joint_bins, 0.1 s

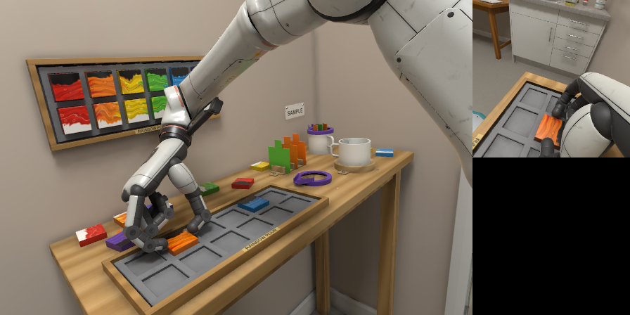R joints -14 30 84 0 111 -127, 490 240 17, -39 -12 -91, -28 96 -1, 26, tips 23 33 155, 24 97 156, 9 64 89, -15 61 80, -31 60 72. Torso joints 326. Base. Camera 44 326 280, 87 -42 -26, -45 -89 -10

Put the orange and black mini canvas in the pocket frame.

128 128 128 128 128 128 48 128 126 128 128 130 129 128 128 128 128 128 128 128 128 128 128 128 128 128
